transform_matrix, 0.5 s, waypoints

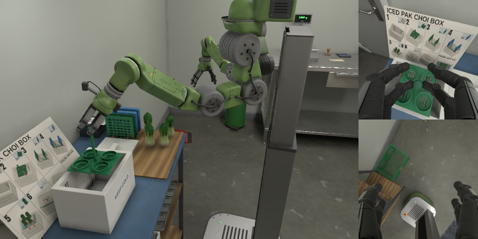R 361 -485 187, 10 -11 -99, -77 -64 -1, 126, tips 18 -74 147, 18 74 147, -18 74 147, -18 -74 147. L 532 502 330, 59 26 -76, 40 -91 0, 31, tips 18 24 147, 18 -23 147, -18 -15 145, -18 14 144. Base. Camera -26 1199 759, 28 -86 -44, -95 -31 -1
right matrix: 0.629 -0.770 0.104 0.361 -0.763 -0.638 -0.107 -0.485 0.149 -0.012 -0.989 0.187; gripper: 0.126; thumb: 0.018 -0.074 0.147; index: 0.018 0.074 0.147; middle: -0.018 0.074 0.147; ring: -0.018 -0.074 0.147
left matrix: 0.699 0.404 0.590 0.532 0.311 -0.915 0.258 0.502 0.644 0.004 -0.765 0.330; gripper: 0.031; thumb: 0.018 0.024 0.147; index: 0.018 -0.023 0.147; middle: -0.018 -0.015 0.145; ring: -0.018 0.014 0.144
base: 0.000 0.000 0.000

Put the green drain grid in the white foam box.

right matrix: 0.629 -0.770 0.104 0.362 -0.763 -0.638 -0.107 -0.486 0.149 -0.012 -0.989 0.186
left matrix: 0.699 0.407 0.588 0.525 0.312 -0.913 0.261 0.512 0.643 0.001 -0.766 0.324; gripper: 0.032; index: 0.018 -0.024 0.147; middle: -0.018 -0.005 0.141; ring: -0.018 0.005 0.141
